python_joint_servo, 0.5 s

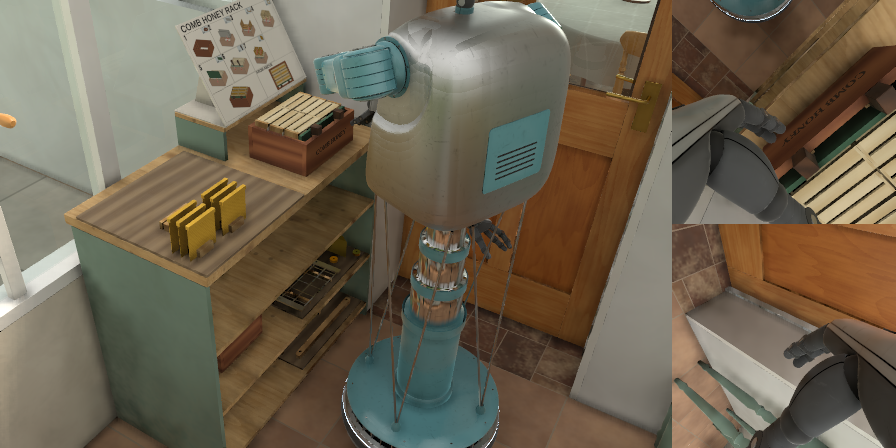R joints 31 13 -122 46 -110 76 -68, 60 -292 611, -85 -6 -52, 23 -93 -27, 96, tips 15 -12 123, 21 106 124, 4 106 125. L joints 70 -15 -89 62 -143 92 103, 505 -62 960, 84 37 -40, 37 16 92, 96, tips 15 12 123, 24 -106 124, 6 -105 125. Torso joints 388. Base. Camera -937 1025 1822, 66 -48 -58, -57 -82 3
right.servo_j([0.546, 0.233, -2.135, 0.802, -1.913, 1.325, -1.179])
right.gripper.move(0.096)
right.move_thumb(0.015, -0.012, 0.123)
right.move_index(0.021, 0.106, 0.124)
right.move_middle(0.004, 0.106, 0.125)
left.servo_j([1.213, -0.265, -1.562, 1.080, -2.492, 1.597, 1.791])
left.gripper.move(0.096)
left.move_thumb(0.015, 0.012, 0.123)
left.move_index(0.024, -0.106, 0.124)
left.move_middle(0.006, -0.105, 0.125)
torso.move(0.388)
base.move(0.000, 0.000, 0.000)

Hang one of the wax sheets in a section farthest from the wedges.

right.servo_j([0.543, 0.231, -2.134, 0.795, -1.912, 1.323, -1.183])
left.servo_j([1.313, -0.127, -1.610, 1.336, -2.368, 1.678, 1.732])
left.gripper.move(0.066)
left.move_thumb(0.015, -0.006, 0.124)
left.move_index(0.023, -0.084, 0.125)
left.move_middle(0.006, -0.085, 0.125)
base.move(0.000, 0.000, 0.001)
